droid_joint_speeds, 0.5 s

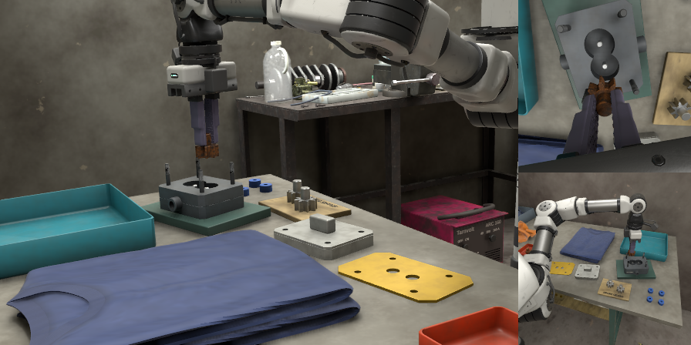R joints -48 111 81 100 68 94 -6, 723 -53 146, 1 0 -100, -76 -65 -1, 15. Torso joints 583. Base. Camera 696 1056 328, -5 -97 -22, -100 6 -6

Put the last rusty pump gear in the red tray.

[-0.66, -0.06, -0.22, 0.34, -0.04, 0.08, 0.27, 1.00, 0.000, 0.000, 0.000, 0.000]
